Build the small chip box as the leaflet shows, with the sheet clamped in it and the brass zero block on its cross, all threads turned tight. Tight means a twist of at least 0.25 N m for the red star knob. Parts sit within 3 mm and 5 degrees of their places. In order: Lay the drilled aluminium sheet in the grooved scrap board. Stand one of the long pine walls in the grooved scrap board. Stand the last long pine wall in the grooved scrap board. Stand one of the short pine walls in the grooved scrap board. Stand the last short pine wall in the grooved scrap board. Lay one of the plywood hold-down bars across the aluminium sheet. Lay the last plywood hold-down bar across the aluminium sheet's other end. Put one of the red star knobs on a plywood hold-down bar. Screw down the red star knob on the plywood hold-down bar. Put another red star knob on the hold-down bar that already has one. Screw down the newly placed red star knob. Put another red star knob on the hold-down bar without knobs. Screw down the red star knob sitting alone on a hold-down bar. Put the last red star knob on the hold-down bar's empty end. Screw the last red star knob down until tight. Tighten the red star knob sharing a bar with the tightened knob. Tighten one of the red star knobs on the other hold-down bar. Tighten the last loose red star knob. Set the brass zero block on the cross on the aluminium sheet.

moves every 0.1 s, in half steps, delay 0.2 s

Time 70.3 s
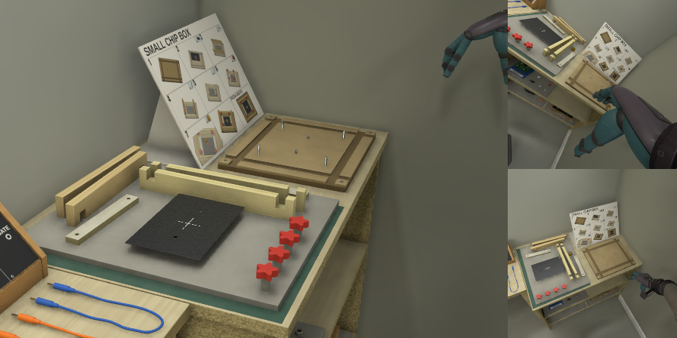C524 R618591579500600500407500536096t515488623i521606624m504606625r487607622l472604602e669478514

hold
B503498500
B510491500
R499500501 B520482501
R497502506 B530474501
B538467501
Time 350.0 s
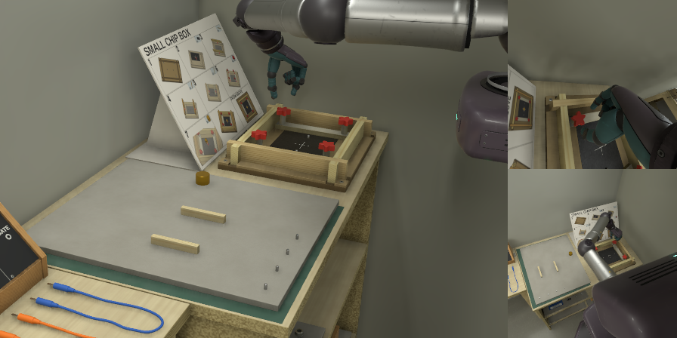C524 R528625655499600500585501552026t515518625i516575625m507544574r490541565l478540558e539560557

R422500361500494500500l501499501e486500389
R419518354499494498500e491510392
R419524354499494498500e499518397
R419528354499492498500
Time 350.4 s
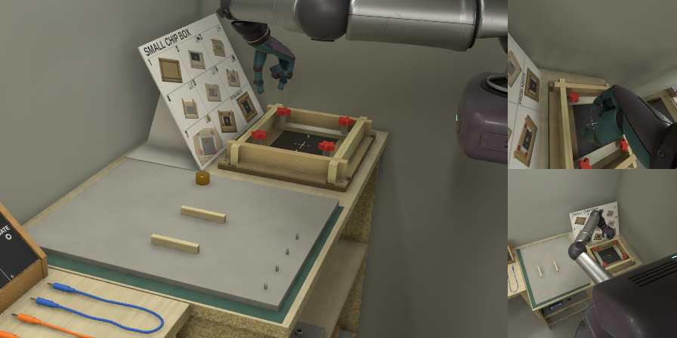C524 R517620637499600501584501555026t515518625i516575625m507544574r490541566l479539560e536555543

R419526354500492500500
R419526354500492500500
R419526354500494500500e510516433
R418526354498494501500e512520444
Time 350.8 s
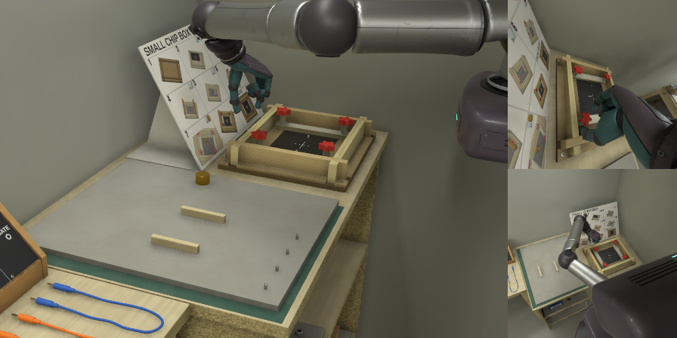C524 R503624613500600501581500558026t515518625i516575625m507544574r490541566l479539560e536558526

R419528354497492499500
R424536365
R435546382498494501500
R456554417
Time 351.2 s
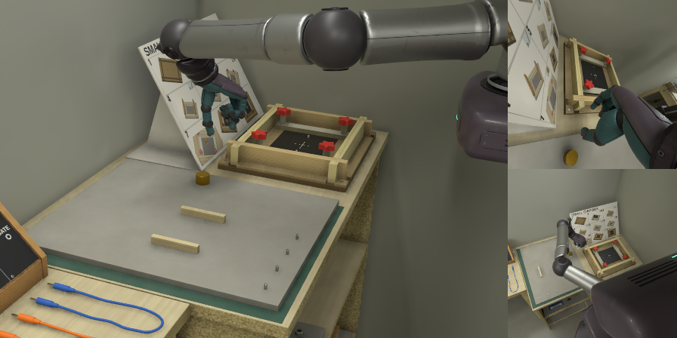C524 R490629589500600501579499561026t515518625i515575625m507544574r490541566l479539560e537560516

R476554451
R492540480
hold
R500508500500500500500
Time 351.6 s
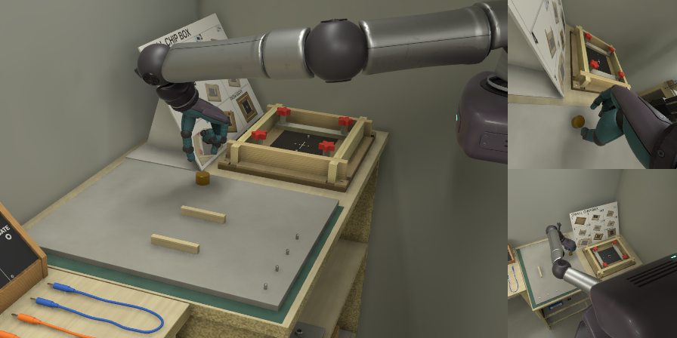C524 R482638576500600500578500563026t515518625i515575625m507544574r490541566l479539560e538565514

R503502501
hold
hold
hold
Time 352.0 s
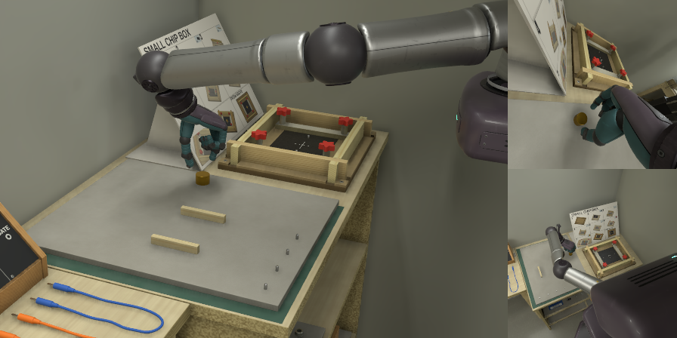C524 R482640575500600500578500563026t515518625i515575625m507544574r490541566l479539560e538566515

hold
R503498503
hold
hold
R503498503
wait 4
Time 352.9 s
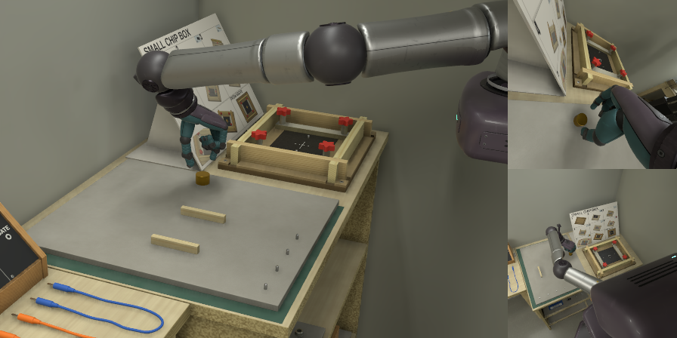C524 R482640576500600500578500563026t515518625i515575625m507544574r490541566l479539560e538566515

hold
R503510501500498500500
R503522501
R503536503
R503542503498498501500
R503540503
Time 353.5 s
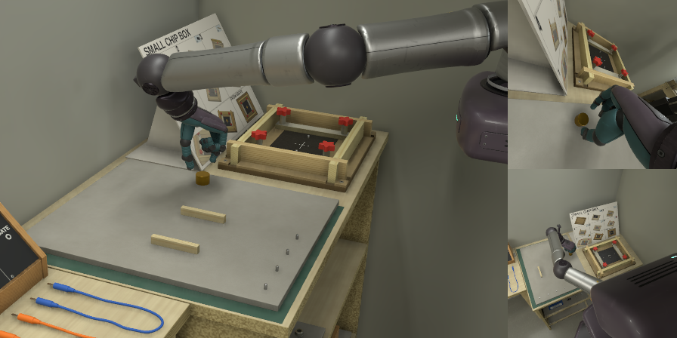C524 R482642576500600501577499564026t515518625i515575625m507544574r490541566l479539560e538567516

R503534501t500505500i500496501
R503522501500498500500e505522507
R503510501t500505500i500496500
Rt499505500i499493500
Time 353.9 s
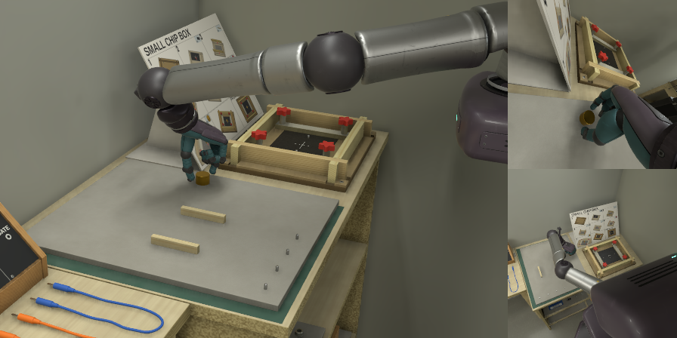C524 R482648576500600500577500564023t515520625i515574626m507544574r490541566l479539560e538570517

Rt499505500i499493500
Rt500505500i500494500
Rt500502500i500500499
Rt500505498i501493498r500500499l500500499
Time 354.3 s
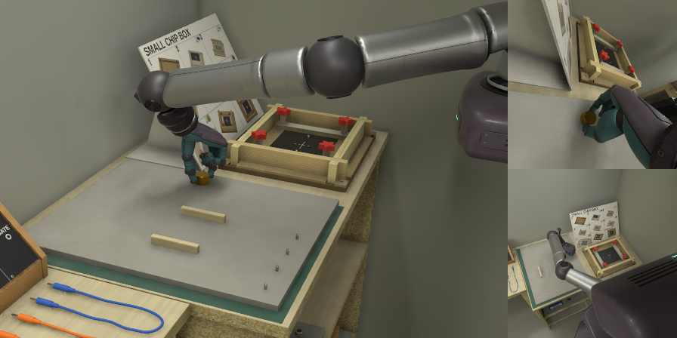C524 R482649576500600500576500565015t515526625i515568626m507544574r490541566l479539560e538572518

Rt501510497i502488497m500500497r500500497l500500498
Rt501513496i502484496l501500497
R503494501t501514497m500500497r500500497
R503476501m500500497r500500497l501501497
R503450503i502487497m500500497r500500497
R509414507m500500497r500500497l500500498
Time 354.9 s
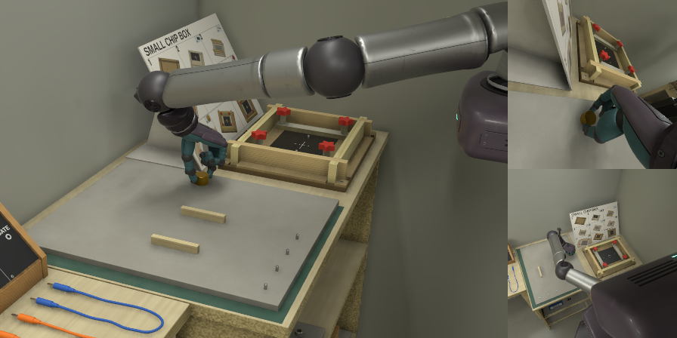C524 R482649576500600500576500565014t515526624i515566625m507544571r490541563l479539557e538572518

R523390519m500500497r500500497l500500498
R554402547e505446459
R588434579i502486496m500500497r500501497l500501498e507462463
R613468603e507480474
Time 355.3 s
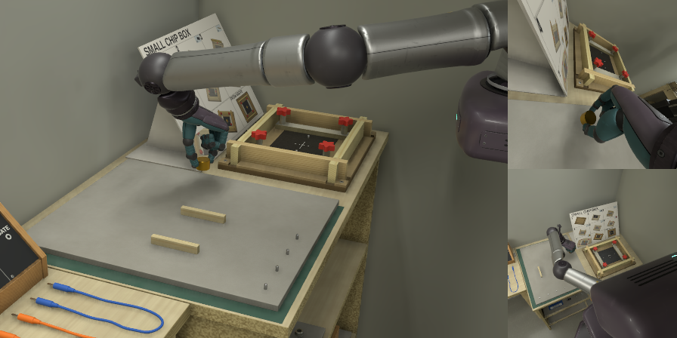C524 R483638577500600500576500565013t515527624i515566626m507544567r490540560l479539555e538566514

R624484614m500500497l500501498e504486488
R628492619e497490508
R630496618m499501498r499501499l500501499e493494520
R630498618e492494529
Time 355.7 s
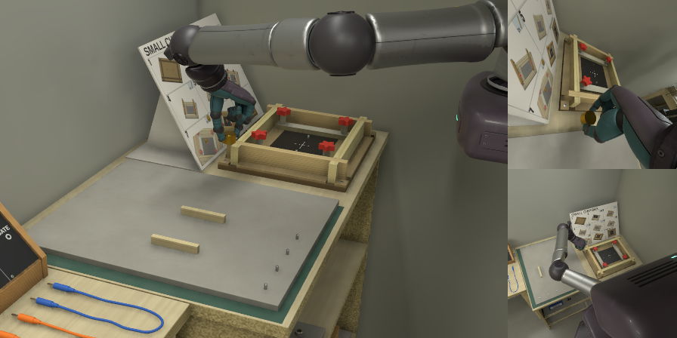C524 R498630591500600500576500565013t515527624i515566626m507544564r490541557l479540552e539560509

R630498618e488494546
R630498618e488492555
R626508615e486500568
R605536596e489518565
